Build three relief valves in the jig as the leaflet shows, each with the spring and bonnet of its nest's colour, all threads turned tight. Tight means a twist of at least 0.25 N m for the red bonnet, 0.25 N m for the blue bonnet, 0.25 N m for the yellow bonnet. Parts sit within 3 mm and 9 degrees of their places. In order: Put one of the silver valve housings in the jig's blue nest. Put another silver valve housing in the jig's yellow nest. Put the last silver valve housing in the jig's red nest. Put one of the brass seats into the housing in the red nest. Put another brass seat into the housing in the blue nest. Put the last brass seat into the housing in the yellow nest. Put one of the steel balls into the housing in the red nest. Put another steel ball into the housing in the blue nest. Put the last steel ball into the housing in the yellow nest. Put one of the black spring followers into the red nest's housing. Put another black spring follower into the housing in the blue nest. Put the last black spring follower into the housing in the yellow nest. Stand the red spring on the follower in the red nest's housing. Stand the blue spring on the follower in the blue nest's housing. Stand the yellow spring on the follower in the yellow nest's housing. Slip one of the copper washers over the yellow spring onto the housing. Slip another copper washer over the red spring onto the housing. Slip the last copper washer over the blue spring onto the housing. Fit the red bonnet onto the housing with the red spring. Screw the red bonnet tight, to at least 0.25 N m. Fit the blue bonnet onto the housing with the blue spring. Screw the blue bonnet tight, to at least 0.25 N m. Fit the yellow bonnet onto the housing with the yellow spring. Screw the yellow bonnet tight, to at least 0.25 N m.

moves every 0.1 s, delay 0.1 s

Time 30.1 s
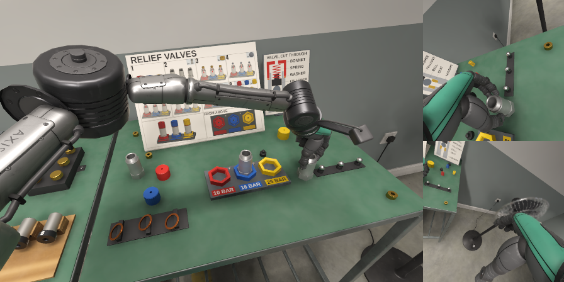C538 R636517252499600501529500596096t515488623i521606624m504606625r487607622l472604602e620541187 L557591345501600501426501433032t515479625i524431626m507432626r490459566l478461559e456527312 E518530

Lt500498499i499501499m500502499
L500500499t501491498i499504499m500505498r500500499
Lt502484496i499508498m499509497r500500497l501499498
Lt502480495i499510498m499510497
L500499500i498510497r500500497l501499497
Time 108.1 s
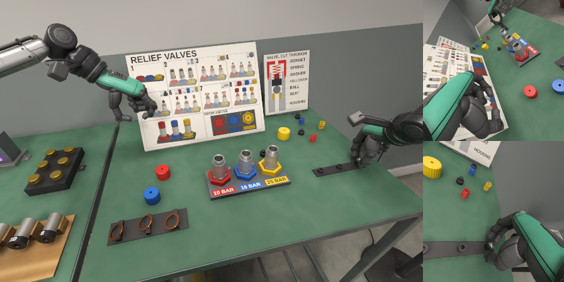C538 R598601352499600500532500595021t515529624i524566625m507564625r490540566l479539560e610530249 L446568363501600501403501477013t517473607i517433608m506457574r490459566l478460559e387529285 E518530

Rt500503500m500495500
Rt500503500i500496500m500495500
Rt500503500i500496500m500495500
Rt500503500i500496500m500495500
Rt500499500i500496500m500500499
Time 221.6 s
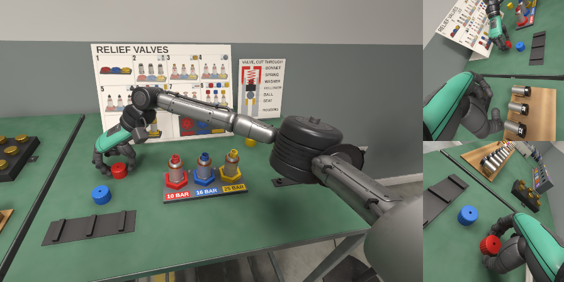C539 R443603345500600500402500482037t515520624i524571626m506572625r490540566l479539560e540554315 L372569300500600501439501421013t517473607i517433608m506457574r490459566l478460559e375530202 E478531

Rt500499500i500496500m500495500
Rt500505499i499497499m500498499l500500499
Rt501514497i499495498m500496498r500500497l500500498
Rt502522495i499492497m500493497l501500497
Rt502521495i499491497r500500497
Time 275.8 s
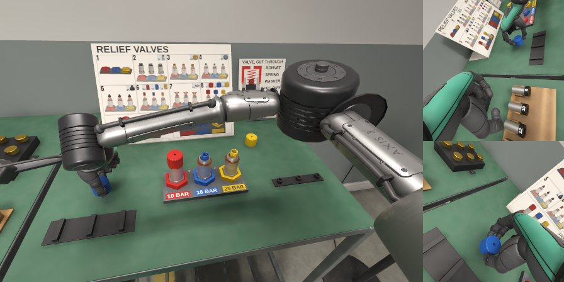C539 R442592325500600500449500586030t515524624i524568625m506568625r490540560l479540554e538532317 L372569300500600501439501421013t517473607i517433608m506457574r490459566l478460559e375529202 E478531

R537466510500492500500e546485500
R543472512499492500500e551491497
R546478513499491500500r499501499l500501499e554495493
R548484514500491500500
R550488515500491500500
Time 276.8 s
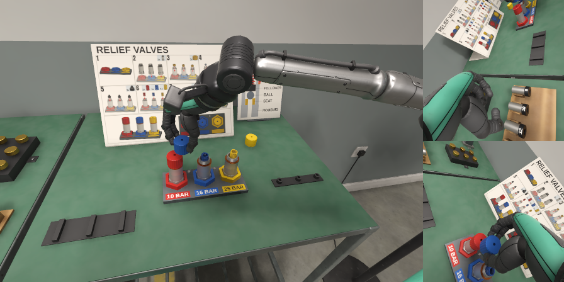C539 R488572338499600500424499565030t515524624i524569625m506568625r490542556l478542551e591529306 L372569300500600501439501421013t517473607i517433608m506457574r490459566l478460559e375530202 E478531

R523508507500492499500
R512506504
R504502501
hold
hold
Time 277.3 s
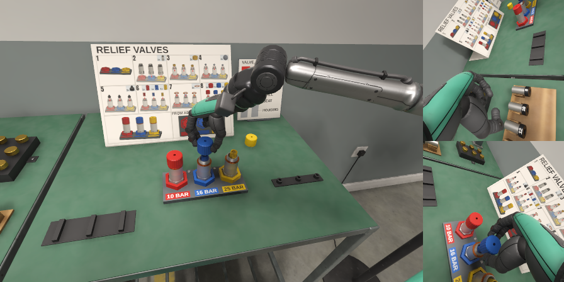C539 R499575341499600499418500557030t515524624i524569625m506568625r490542556l478542551e599531300 L372569300500600501439501421013t517473607i517433608m506457574r490459566l478460559e375529202 E478531

hold
R500502500500499500500
R501506500
R501512499
R500516499
R500513500
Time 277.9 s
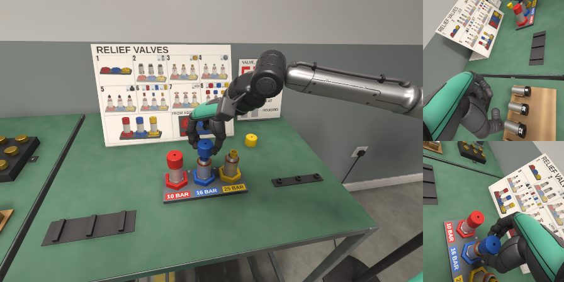C539 R499578341499600499417500556030t515524624i524569625m506568625r490542556l478542551e599532299 L372569300500600501439501421013t517473607i517433608m506457574r490459566l478460559e375530202 E478531

R500508500
hold
hold
hold
R500500499500519500500
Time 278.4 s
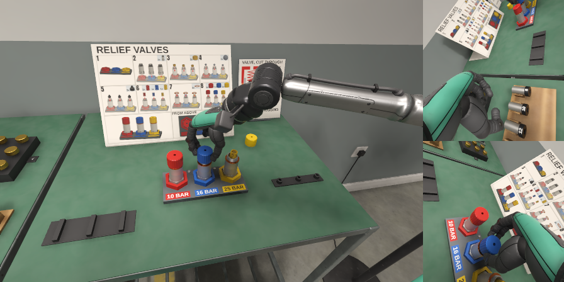C539 R499582341499600499417500556030t515524624i524569625m506568625r490542556l478542551e599533300 L372569300500600501439501421013t517473607i517433608m506457574r490459566l478460559e375530202 E478531

R500500499500538500500t500519495m501491497r500501500
R500500499500548500500e482494514
R500500499500552500500
R500500499500554500500
R500500499500555500500e455494525
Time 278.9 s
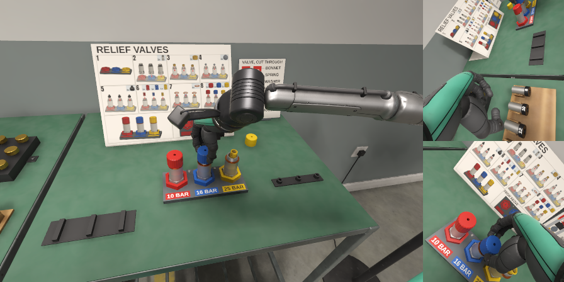C539 R499582341499600499468500595030t513524624i524569625m507569625r490543556l478542551e592531305 L372569300500600501439501421013t517473607i517433608m506457574r490459566l478460559e375529202 E478531

R500500499499555499500
R499500499499555498500t504519495e449486519
R499500499499541498500e460484512
R500499499500519499500
hold
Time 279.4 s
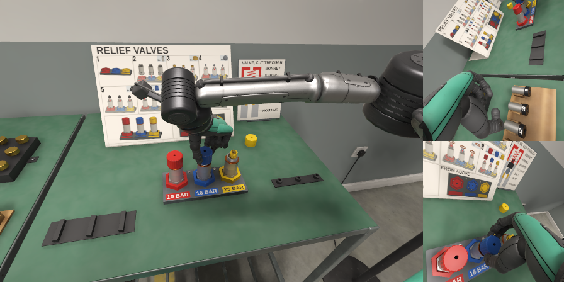C539 R499582341499600500559501581030t513524624i524569625m507569625r490543556l478542551e569526315 L372569300500600501439501421013t517473607i517433608m506457574r490459566l478460559e375529202 E478531

hold
Rt504518495m499491497
Rt502509498i499495499m500496499e499494499
Rt499500500i500499500m501500500
R500499499t499499500i500501500m500501500
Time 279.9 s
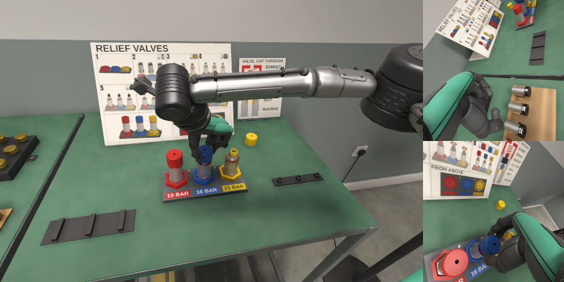C539 R499582341499600500562501579030t514523624i524569625m506569625r490543556l478542551e568525315 L372568300500600501439501421013t517473607i517433608m506457574r490459566l478460559e375529202 E478531

R500499499500497500500t499499500i500502500m500502500e501496499
R500499499500479500500t500498500i500502500m500502500e516492494
R500499499500460500500t500497500i500503500m500503500
R501499499500451500500i500503500m500503500
R502500500500450500500m500503500
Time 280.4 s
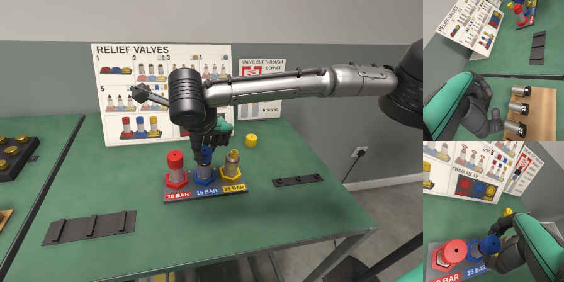C539 R499582341499600499535501594037t513520624i525572626m507573625r490543556l478542551e575523312 L372569300500600501439501421013t517473607i517433608m506457574r490459566l478460559e375529202 E478531

R501500500500450501500m500501500
R500500500500449501500r500499502l500499501
R500500500500450501500t501500500i499500500r500497503l500498504
R501499501500452501500r500497504l500499503e523505483
R501499502500453501500t501500500r500499506l501499506
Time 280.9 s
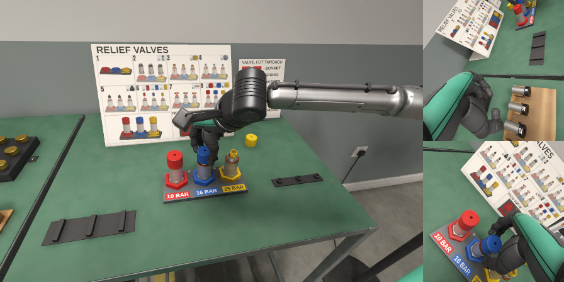C539 R499582340500600499444501583041t513519624i524575626m507575625r490542558l478540553e596529302 L372569300500600501439501421013t517473607i517433608m506457574r490459566l478460559e375530202 E478531

R500499502500455501500t501500500l501499504
R500500502500456501500r500500504l501499504
R500500501500456501500
R500499501499455501500r500500502
R500499501499452501500e476503518
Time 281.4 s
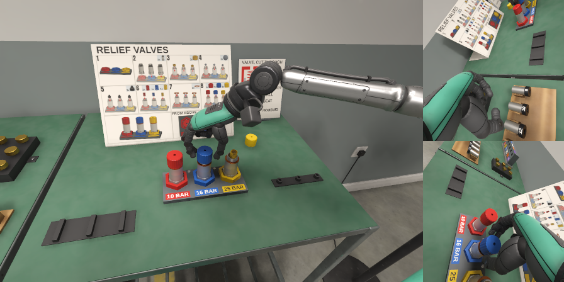C539 R499582341500600500401500514041t515519624i524575626m507575625r490540565l479539559e597531301 L372569300500600501439501421013t517473607i517433608m506457574r490459566l478460559e375530202 E478531

R499500501500450501500
R499500500501449501500
R499500500500449500500e457501521
R499500500500449500500
R499499500500450500500e454496515
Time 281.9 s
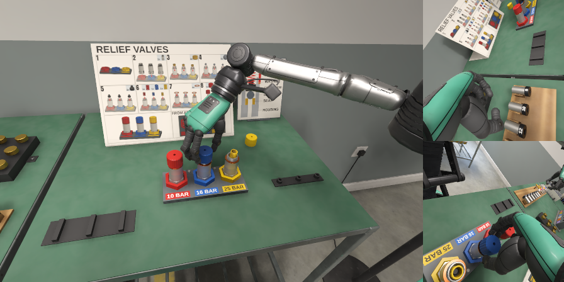C539 R499582341499600499430499429041t515519624i524575626m507575625r490540566l479539559e579533312 L372569300500600501439501421013t517473607i517433608m506457574r490459566l478460559e375529202 E478531

R500500499501450500500
R500499500501457500500e464495507
R500500500500476499500
hold
hold
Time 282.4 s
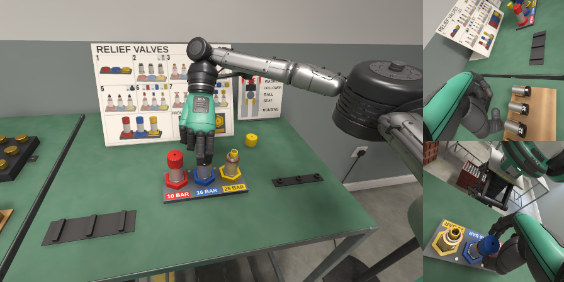C539 R499582341499600499499499400041t515519624i524575626m507575625r490540566l479539559e560531317 L372569300500600501439501421013t517473607i517433608m506457574r490459566l478460559e375529202 E478531

hold
Rt500504500i500494500m499495500
R501501501t500505500
R501501501501500500500i500494500m500495500
Rt500504500i500499500m500495500
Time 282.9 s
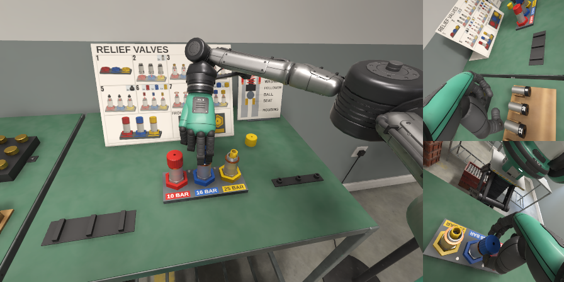C539 R499582341499600499500499400034t515522624i524571626m506571625r490540566l479539559e560531317 L372569300500600501439501421013t517473607i517433608m506457574r490459566l478460559e375529202 E478531

Ri500496499m500498499
R500500500500504500500t501511498i499492498m500495498r500500498l500501498
R500500501500522499500t502515496i499490497m500493497r500500497l501500497
R501500501500542499500l501500497e534501493
R502500500500552500500t502516496i498490498m500492498r500500497l501500498
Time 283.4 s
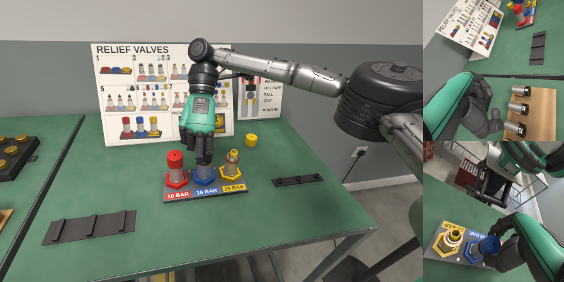C539 R499582342500600500486500401030t514524624i524569625m506569625r490540564l479539558e563532317 L372569300500600501439501421013t517473607i517433608m506457574r490459566l478460559e375529202 E478531

R502500500499554500500t503518496i498489498m500491498r500500497l500500498e547499485
R501500500499554500500t503520495i498488497m500490497l500500498
R501500500500554499500t504521494i498487496r500500497l500500498
R501500500500554499500l500501498e541494476
R502500500500553500500i498487497r500501497l500501498
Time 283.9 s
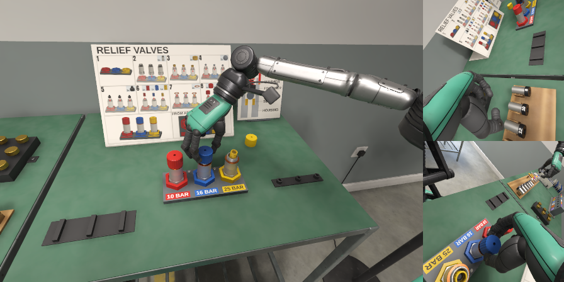C539 R499582342501600498410500457030t514524624i524569625m507569625r491540560l479539554e586532309 L372569300500600501439501421013t517473607i517433608m506457574r490459566l478460559e375530202 E478531

R502500499500550500500
R501500499500546500500
R500500499500544500500r499501499l500501499
R500500499500544499500
R501500499500545499500
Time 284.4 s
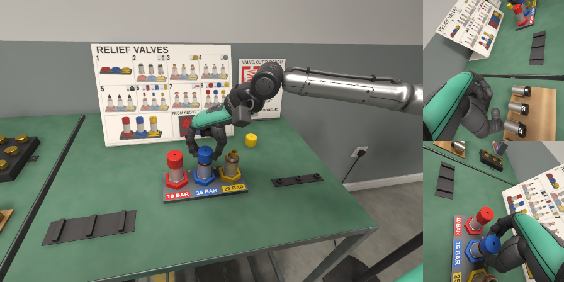C539 R500582341499600497410501544029t515524624i525569626m507569625r490541557l479541552e599529300 L372569300500600501439501421013t517473607i517433608m506457574r490459566l478460559e375529202 E478531

R501500499500548499500r500501499l500501499
R500500499500552499500
R500500499500554498500
R500500499500554498500
R499500499500553499500e452485522
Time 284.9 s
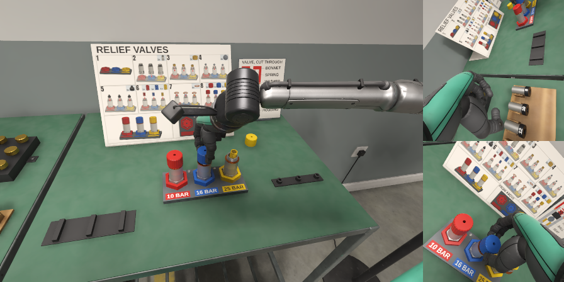C539 R500582341498600497480503598029t515524624i525569626m507569625r490542556l478542551e590526306 L372569300500600501439501421013t517473607i517433608m506457574r490459566l478460559e375529202 E478531

R499499499500548499500
R500499499500529498500
R500499499500510499500
Rt503518495i498489497m499492497r500501500
Rt503515497i498490498m499493498
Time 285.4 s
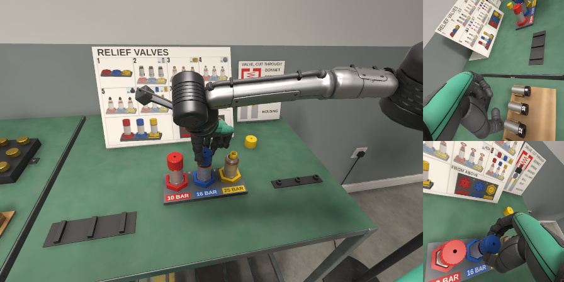C539 R499584341497600498544503590029t515524624i525569626m507569625r490542556l478542551e573523313 L372570300500600501439501421013t517473607i517433608m506457574r490459566l478460559e375530202 E478531

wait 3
R500499499
hold
hold
Rt501511498i499493499m500496499
R500498499t500503500i500498500m500499500
Rt500499500i500501500m500501500
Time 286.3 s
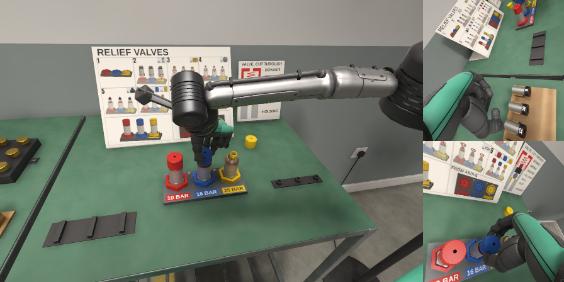C539 R499583341498600498544503590031t515523625i525569626m506569625r490543556l478542551e573523313 L372570300500600501439501421013t517473607i517433608m506457574r490459566l478460559e375530202 E478531

R500499499500497500500t500499500i500501500m500501500
R500499500500479500500t500498500i500502500m500502500
R500499500500458500500t500498500i500502500m500502500e538501485
R501500500500449501500t500496499i499506499m500505499r500499502l500499501
R501499500500447501500t500497499i499504499r500497503l500498504
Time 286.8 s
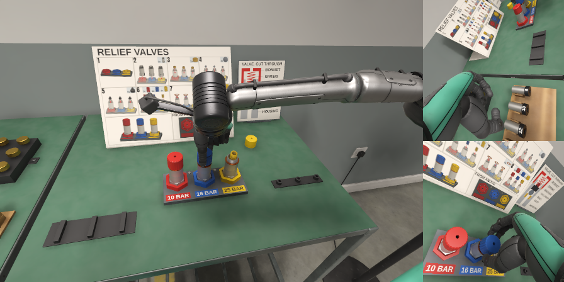C539 R499583341499600497504503600037t515520625i525573626m506572626r490543556l478542551e581523310 L372570300500600501439501421013t517473607i517433608m506457574r490459566l478460559e375530202 E478531

R501500500500448501500t500499500i499502499m500502500r500498506l501497504
R500500500500449501500r500500504l501499505
R500499501500451502500i500499500r500500503
R500499501500454502500r500500502l500500503
R501500501500456502500r500500502e502502499
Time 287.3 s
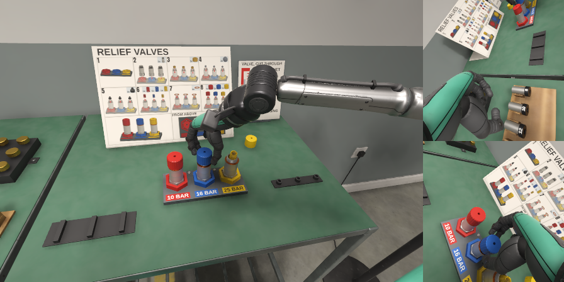C539 R499583341500600497421502562041t515519625i524575625m506575625r490541562l479540557e598529301 L372570300500600501439501421013t517473607i517433608m506457574r490459566l478460559e375530202 E478531

R500500501500456502500r500500502l500500502
R499499502500455502500r500500502e487512512
R499499501500451501500
R500500500500448501500r500499501
R500499500501447502500
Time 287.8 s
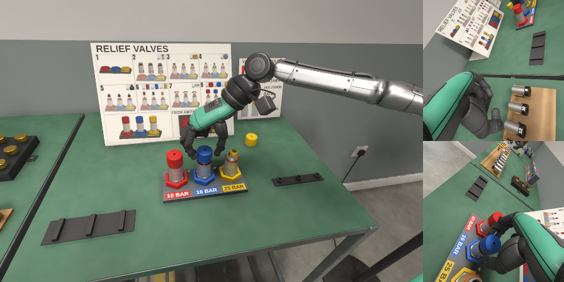C539 R500582341501600498402500480041t515519625i524575625m506575625r490541565l478540559e593532304 L372568300500600501439501421013t517473607i517433608m506457574r490459566l478460559e375529202 E478531

R500500500500447501500r500500501e458502522
R499500500500447500500
R499500500501447501500e451495518
R499501500501447500500
R500499500501452500500
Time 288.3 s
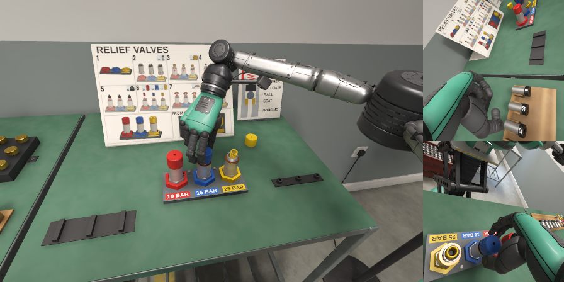C539 R499582342499600499463498407041t515519625i524575625m506575625r490540566l478540559e571533315 L372569300500600501439501421013t517473607i517433608m506457574r490459566l478460559e375530202 E478531

R500500500501471499500e476497504
R500500500501490499500
R501499500
hold
hold
